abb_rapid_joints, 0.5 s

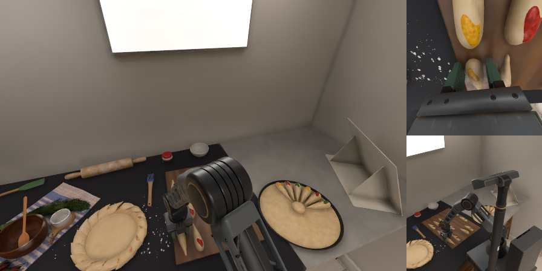R joints -29 39 107 0 34 14, 444 215 24, -1 0 -100, 25 -97 0, 44. Torso joints 590. Base. Camera 29 159 739, 84 -8 -54, -9 -100 0
MoveAbsJ [-29.2,39.5,107.2,0.4,33.9,14.2], vmax, fine, tool0;
g_MoveTo 43.8;
Set_torso [590.5];
Set_base [0.0,0.0,0.0];

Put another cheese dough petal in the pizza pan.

MoveAbsJ [-29.2,39.4,107.1,0.4,34.0,14.2], vmax, fine, tool0;
g_MoveTo 25.8;
